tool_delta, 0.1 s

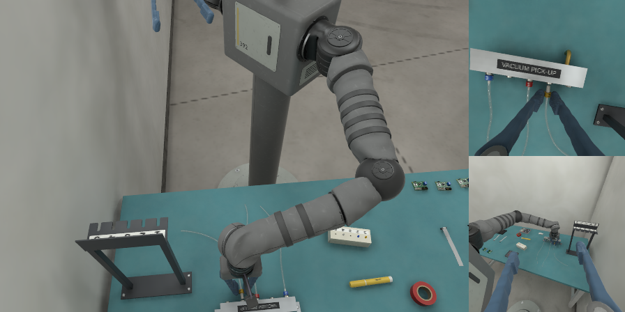R -130 447 745, 37 40 -84, -88 -13 -45, 124. L 7 939 240, 1 99 -11, -100 0 -9, 12. Camera 977, -1 81 59, 100 1 0

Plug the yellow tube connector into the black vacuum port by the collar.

L508501501500500500488
